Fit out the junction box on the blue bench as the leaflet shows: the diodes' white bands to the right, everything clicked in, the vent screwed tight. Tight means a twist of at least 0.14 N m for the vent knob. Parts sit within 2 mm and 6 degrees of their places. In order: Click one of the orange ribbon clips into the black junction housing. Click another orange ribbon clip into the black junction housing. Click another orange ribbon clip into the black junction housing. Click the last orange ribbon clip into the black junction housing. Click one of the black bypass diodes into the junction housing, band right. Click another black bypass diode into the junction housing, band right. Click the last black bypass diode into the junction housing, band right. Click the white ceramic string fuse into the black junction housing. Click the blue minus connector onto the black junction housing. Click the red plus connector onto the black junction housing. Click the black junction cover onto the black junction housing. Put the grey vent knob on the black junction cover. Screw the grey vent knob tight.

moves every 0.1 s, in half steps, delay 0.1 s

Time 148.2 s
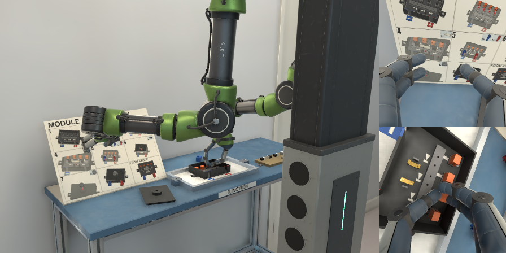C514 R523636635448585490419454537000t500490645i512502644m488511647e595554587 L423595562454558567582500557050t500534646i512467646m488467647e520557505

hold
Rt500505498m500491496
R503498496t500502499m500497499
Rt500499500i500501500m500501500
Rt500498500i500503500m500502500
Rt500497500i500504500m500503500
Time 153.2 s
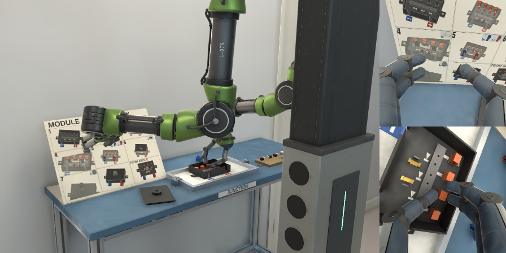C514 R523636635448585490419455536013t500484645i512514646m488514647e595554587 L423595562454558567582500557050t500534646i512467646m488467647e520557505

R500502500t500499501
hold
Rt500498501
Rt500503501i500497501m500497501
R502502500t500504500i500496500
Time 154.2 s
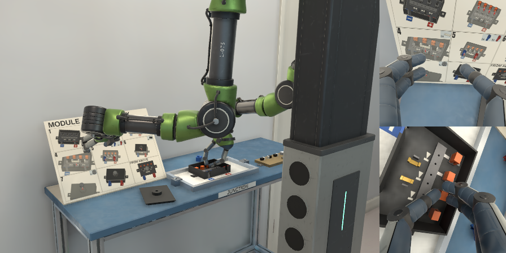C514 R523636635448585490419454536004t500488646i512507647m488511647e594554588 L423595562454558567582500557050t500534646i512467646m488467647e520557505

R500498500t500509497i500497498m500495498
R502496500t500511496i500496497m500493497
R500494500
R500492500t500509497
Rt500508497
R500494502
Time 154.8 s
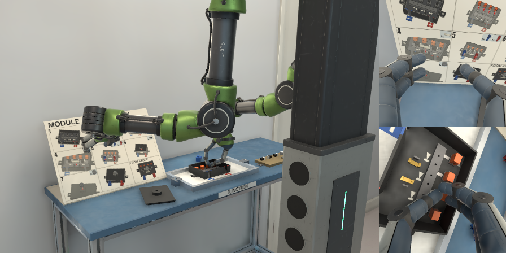C514 R523636635448585490419455536000t500492645i512503644m488509646e595554588 L423595562454558567582500557050t500534646i512467646m488467647e520557505

Rt500505498i500501500m500496498
Rt500506497i500500501
Rt500504499i500502501m500498500
Rt500503499
R500500502t500499500i500504501m500502501
R500502502t500493501i500510501m500507501
Rt500488501i500513501m500510501
R500496502t500488501m500509501
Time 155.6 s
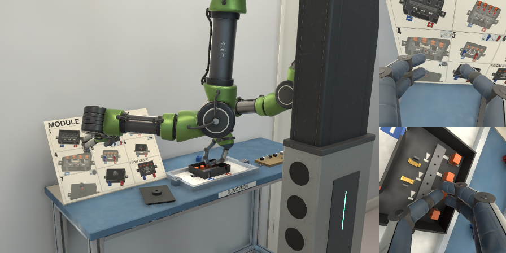C514 R523635635448585490419455536001t500491644i512508646m488510646e595554588 L423595562454558567582500557050t500534646i512467646m488467647e520557505

R504476501t500491501
R513456505502504498500t500496500m500506501
R545448521504510493500t500499500
R582456537505518487500t500501500m500502500
R613470554506526483500m500499500
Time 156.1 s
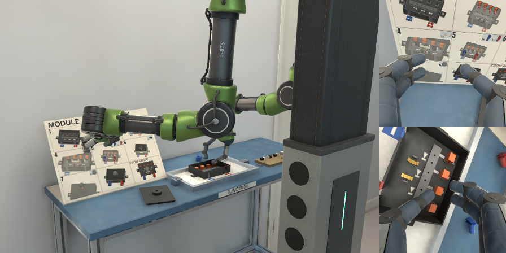C514 R525630637449586492419455537022t500479645i512518646m488519647e597555586 L423595562454558567582500557050t500534646i512467646m488467647e520557505

R630480562508528481500m500499500
R637488567510530480500
R639492567510530480500
R639498567511532478500
R639500567509532477500
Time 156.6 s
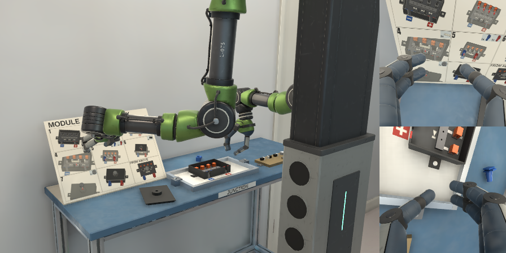C514 R552625650460592506422463551021t500480646i512518646m488518647e604556582 L423595562454558567582500557050t500534646i512467646m488467647e520557505

R639504569505532475500
R639508569501532474500
R637512569499532473500
R633516566499530475500
R617518559495526476500
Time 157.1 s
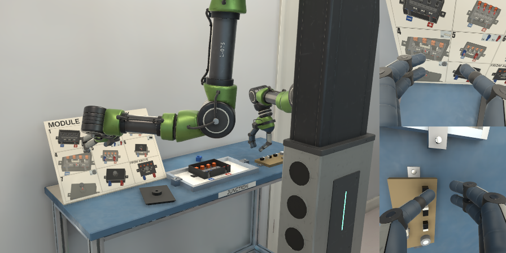C514 R581627665479597516431474567021t500480646i512518646m488518647e606556587 L423595562454558567582500557050t500534646i512467646m488467647e520557505

R598518549492522480500
R570516537491516484500
R548514524492512488500
R526510513
hold
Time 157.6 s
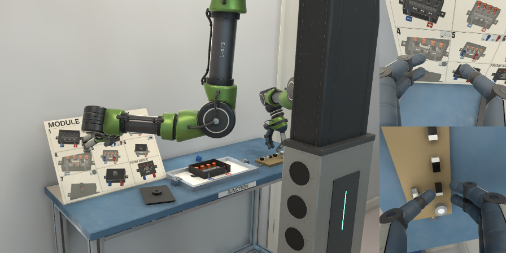C514 R601631675495599513440487579021t500480646i512518646m488518647e607553599 L423595562454558567582500557050t500534646i512467646m488467647e520557505

R504500499
R500498498500500500500
R500498498
R500502498498500500500
R500514500492500498500
R500526498484500499500
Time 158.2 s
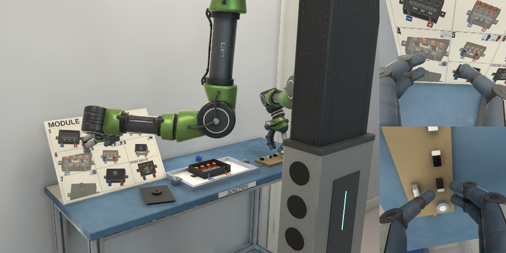C514 R603631676496599511440489579021t500480646i512518646m488518647e607552601 L423595562454558567582500557050t500534646i512467646m488467647e520557505

R500528498486500499500
R500522498
R500516498
R500512498
hold
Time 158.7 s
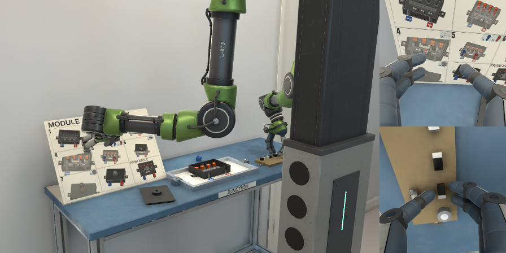C514 R603637676497600504440495580021t500480646i512518646m488518647e606549608 L423595563454558567582500557050t500534646i512467646m488467647e520557505

hold
hold
hold
R502500498t500505500i500496500m500495500
hold
Rt500505500i500496500m500495500
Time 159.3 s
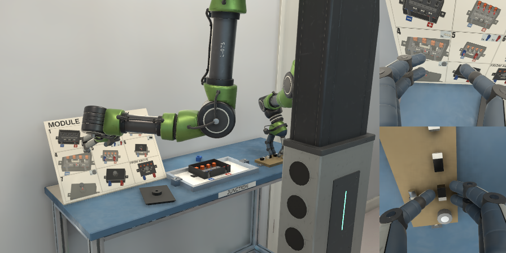C514 R603638676497600504440495580019t500481646i512517646m488517647e605549608 L423595562454558567582500557050t500534646i512467646m488467647e520557505

Rt500505500i500496500m500495500
Rt500505500i500496500m500495500
Rt500501500i500495500m500498500
Rt500505498i500497499m500496498
Rt500513494i500492496m500490495
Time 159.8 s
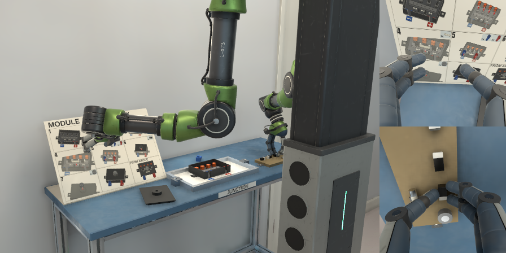C514 R603637676497600504440495580009t500486646i512513647m488512647e606549608 L423595562454558567582500557050t500534646i512467646m488467647e520557505

Rt500520490i500486494m500485493
Rt500521489i500485493m500484493
R500496498
R500492498i500485493
R500488498t500519491m500483493
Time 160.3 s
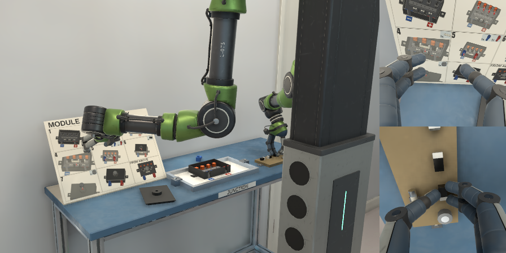C514 R603638676497600504440495580006t500489644i512512646m488511646e606549608 L423595562454558567582500557050t500534646i512467646m488467647e520557505

R500484498
R500478498504500501500
R500468498510500500500
R501470496514500501500
R501478496
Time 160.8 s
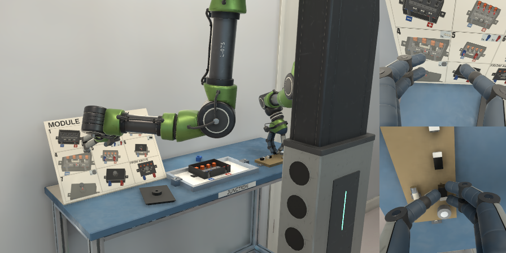C514 R603634676497600506440493580006t500489644i512512646m488512647e606550605 L423595562454558567582500557050t500534646i512467646m488467647e520557505

hold
hold
hold
R487492491506500501500
R471482480514500503500
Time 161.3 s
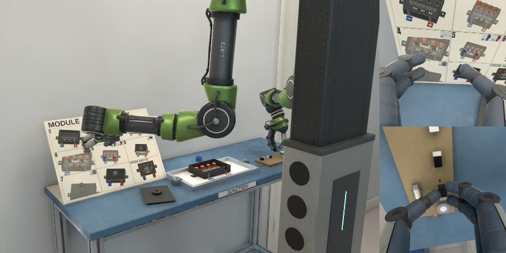C514 R603631676496599511440489579006t500489644i512512646m488512647e606552601 L423595562454558567582500557050t500534646i512467646m488467647e520557505

R445476460525500507500
R423472445531500510500
R404474431526500513500
R389476426515498515500
R381482424505498515500
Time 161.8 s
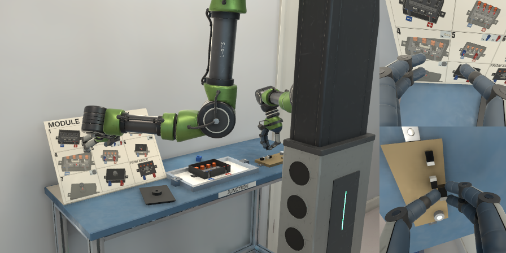C514 R590627668492596526441474577006t500489644i512512646m488512647e607556585 L423595562453558567582500557050t500534646i512467646m488467647e520557505

R377486424501498516500
R377490424499498516500
R377492422497498516500
R377494422497496516500
R377498422495496515500
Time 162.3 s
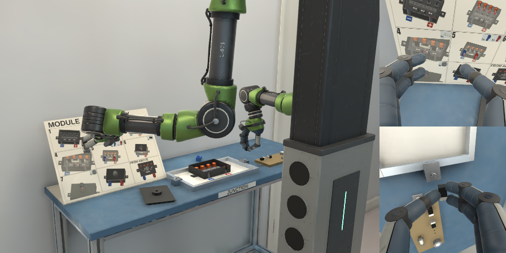C514 R564624652482594529444466575006t500489644i512512646m488512647e608557575 L423595563454558567582500557050t500534646i512467646m488467647e520557505

R375502421493498513500
R375504423492498511500
R378508426490498508500
R384512429489498504500
R394514437485500495500
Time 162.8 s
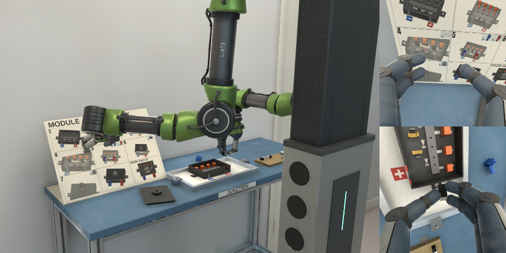C514 R537624635474593525445465576006t500489644i512512646m488512647e605557576 L423595562453558567582500557050t500534646i512467646m488467647e520557505

R409516447484500489500t500518492i500484493m500482492
R431514459486500487500
R451514470490498490500
R473508482
hold
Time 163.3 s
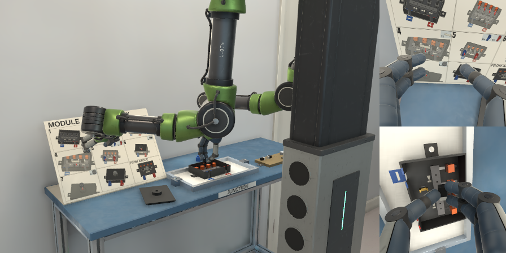C514 R519628624480597516443475578006t500488645i512512646m488511646e591554583 L423595562454558567582500557050t500534646i512467646m488467647e520557505

hold
hold
hold
R502508502495500495500
R500516502490500488500
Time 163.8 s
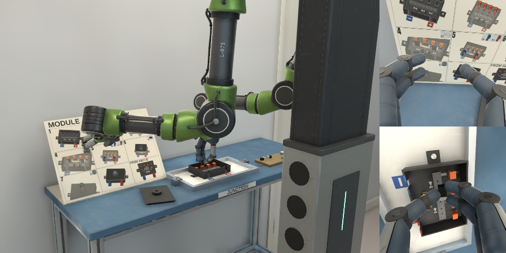C514 R517628623481597515443477578006t500488645i512512646m488511646e590554584 L423595562454558567582500557050t500534646i512467646m488467647e520557505

R499522504487500483500
R500522502490500482500
R502520502493500486500
R502516498
R502512498
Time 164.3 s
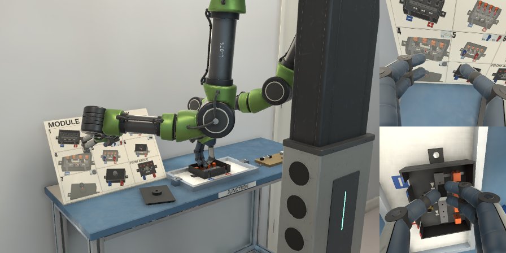C514 R517633624491599508441489580006t500488645i512511646m488511646e581551589 L423595562454558567582500557050t500534646i512467646m488467647e520557505

R502510498
R502508498
R502506500
R502506500
R502508500
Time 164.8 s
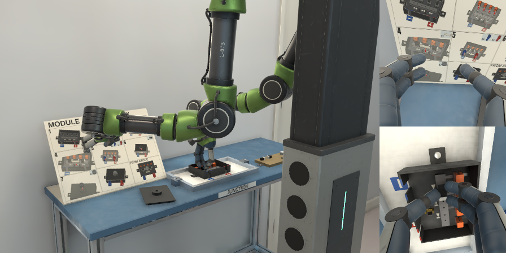C514 R517635623492599507441490580006t500488645i512511646m488511646e580550590 L423595562454558567582500557050t500534646i512467646m488467647e520557505

hold
hold
hold
R502506500
hold
R502510500
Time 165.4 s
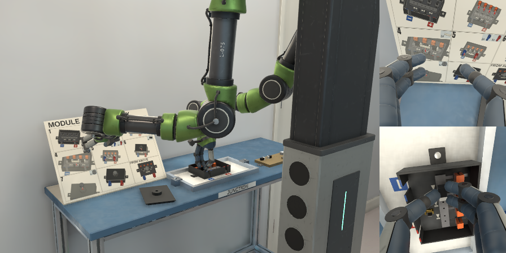C514 R517635623492599507441490580006t500488645i512511646m488511646e580550590 L423595562454558567582500557050t500534646i512467646m488467647e520557505

R502514500
R502516500
R502518500
R502518500
R502516500
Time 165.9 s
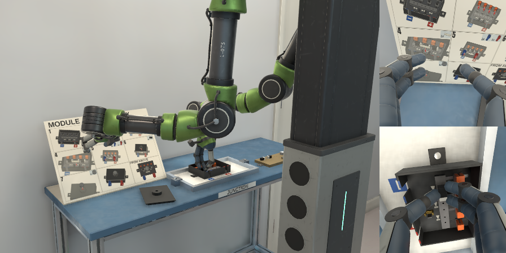C514 R517637623492599507441490580006t500488645i512511646m488511646e579549591 L423595562454558567582500557050t500534646i512467646m488467647e520557505

Rt500520490i500486494m500485493
R502514500
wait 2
R502508500
R502502500
R502498500
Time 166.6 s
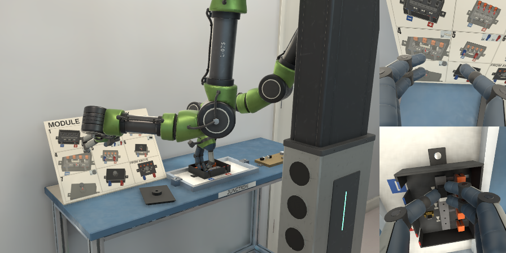C514 R517637623492599508441489580006t500488644i512511646m488511646e579549591 L423595562454558567582500557050t500534646i512467646m488467647e520557505

R502494500
hold
hold
hold
Rt500515493i500489495m500488495
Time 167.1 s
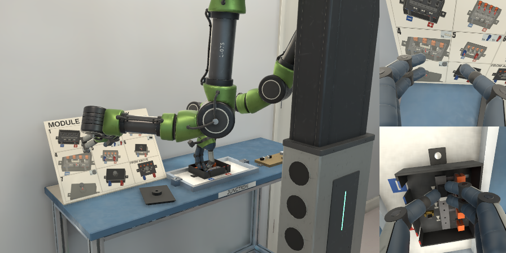C514 R517637623493599507441490580006t500488644i512511646m488511646e579550590 L423595562454558567582500557050t500534646i512467646m488467647e520557505

R502498500t500505498i500496499m500496499
Rt500499500i500501500m500501500
R502494500t500498500i500502500m500502500
R502484500502500502500t500498500i500503500m500504500
R504470501503504505500t500497500i500504500m500504500
R515462507504514509500
R527460518505530513500i500503500m500503500
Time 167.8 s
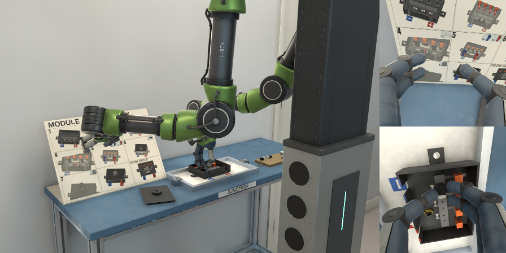C514 R517634624491599508441488580013t500484645i512515646m488515646e581550589 L423595562454558567582500557050t500534646i512467646m488467647e520557505

R548466534504552511500t500498500
R563474550499574506500i500502500m500502500
R575482562494586501500
R578488567492592498500t500499500
R578490567491592496500
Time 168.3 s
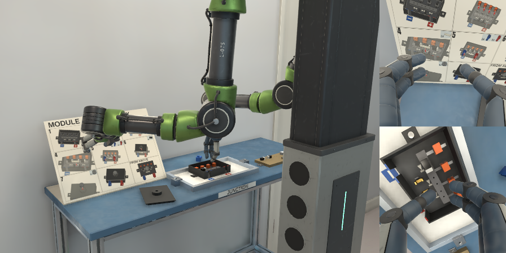C514 R526627632490599513478485596019t500481645i512518646m488518646e592554586 L423595562454558567582500557050t500534646i512467646m488467647e520557505

R578492565491592494500
R578494565491590494500
R578496567493590496500
R578498567495592497500
R578498567496592499500
